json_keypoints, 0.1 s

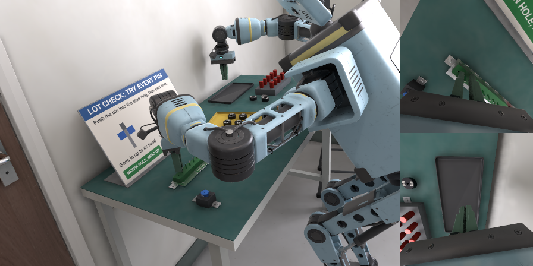R 673 -242 90, 1 0 -100, 97 24 1, 3. L 451 449 44, -1 0 -100, 50 -87 -1, 12. Base. Camera -161 1093 575, 56 -71 -44, -82 -55 -16
{"right": {"points": [672.0, -241.2, 210.3, 662.1, -244.3, 90.2, 684.4, -238.7, 90.4]}, "left": {"points": [452.1, 448.3, 164.5, 459.4, 434.7, 44.4, 443.2, 462.7, 44.6]}, "base": [0.0, 0.0, 0.000]}

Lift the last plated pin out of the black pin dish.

{"right": {"points": [671.9, -241.1, 210.2, 663.5, -243.9, 90.1, 682.9, -239.1, 90.3]}, "left": {"points": [452.1, 448.3, 164.4, 461.0, 432.1, 44.3, 441.8, 465.3, 44.5]}, "base": [0.1, 0.1, 0.000]}
